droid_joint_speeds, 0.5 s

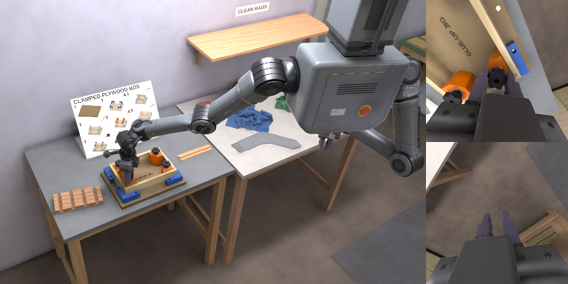R joints -32 12 -18 128 5 -94 30, 231 -180 228, 0 0 -100, -23 -97 0, 22. L joints 26 24 71 39 41 -64 141, 271 705 110, 0 0 -100, -94 35 0, 33. Torso joints 748. Base. Camera -1039 721 1420, 74 -21 -64, -21 -97 8

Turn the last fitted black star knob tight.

[0.00, 0.00, 0.00, 0.00, 0.00, -0.01, 0.00, 0.76, -0.25, -0.05, -0.23, 0.21, -0.60, -0.27, -0.82, 1.00, -0.002, 0.000, 0.000, 0.000]
